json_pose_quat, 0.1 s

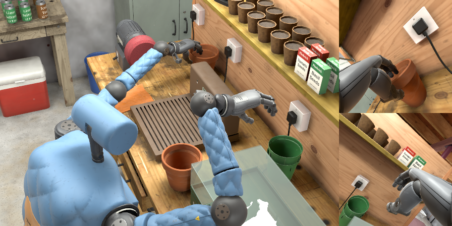R 586 -209 387, 57 -8 -82, 80 -15 58, 46, tips 17 15 123, 26 78 125, 6 79 125, -15 79 121. L 843 554 123, 53 11 -84, -82 -17 -54, 46, tips 17 -15 123, 26 -78 124, 6 -79 124, -15 -79 121. Camera -194 -1037 1237, 39 69 -61, 87 -49 0
{"right": {"position": [0.586, -0.209, 0.387], "rotation": [0.226, 0.732, 0.610, 0.202], "gripper": 0.046, "thumb": [0.017, 0.015, 0.123], "index": [0.026, 0.078, 0.125], "middle": [0.006, 0.079, 0.125], "ring": [-0.015, 0.079, 0.121]}, "left": {"position": [0.843, 0.554, 0.123], "rotation": [0.219, -0.742, 0.607, -0.179], "gripper": 0.046, "thumb": [0.017, -0.015, 0.123], "index": [0.026, -0.078, 0.124], "middle": [0.006, -0.079, 0.124], "ring": [-0.015, -0.079, 0.121]}}

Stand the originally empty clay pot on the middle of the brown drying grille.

{"right": {"gripper": 0.047, "thumb": [0.017, 0.016, 0.123], "index": [0.027, 0.077, 0.125], "middle": [0.006, 0.078, 0.125], "ring": [-0.016, 0.078, 0.121]}, "left": {"position": [0.843, 0.554, 0.118], "rotation": [0.220, -0.742, 0.608, -0.179], "gripper": 0.038, "thumb": [0.018, -0.024, 0.123], "index": [0.026, -0.073, 0.124], "middle": [0.006, -0.077, 0.124], "ring": [-0.015, -0.076, 0.121]}}
